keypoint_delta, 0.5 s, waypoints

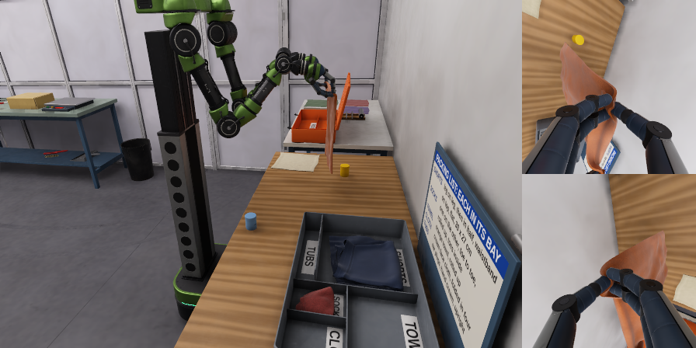R 288 312 1464, 67 74 4, -72 64 26, 0, tips 0 -6 146, 12 5 147, -12 6 146. L 293 312 1678, 61 77 -18, 78 -62 4, 0, tips 0 10 145, 12 -4 147, -12 -4 146. Base. Camera 849, -2 42 91, 100 5 0

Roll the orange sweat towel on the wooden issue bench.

R527492477508489494510491494t500527483i500479489m500480490 L536497475510489496512491497t500475486i500520489m500519489 B500500500
